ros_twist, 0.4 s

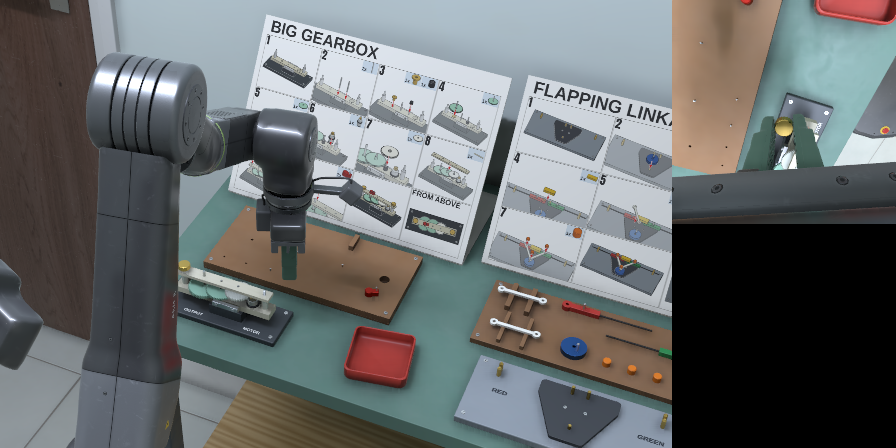R 538 7 99, 0 0 -100, -92 -39 0, 17. Base. Camera -545 -489 1195, 71 28 -65, 38 -92 2

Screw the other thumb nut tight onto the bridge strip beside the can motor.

twist: {linear: {x: -0.059, y: 0.037, z: 0.004}, angular: {x: 0.00, y: 0.00, z: 1.86}}
gripper: {position: 0.000}
cmd_vel: {linear: {x: 0.000, y: 0.000}, angular: {z: 0.000}}
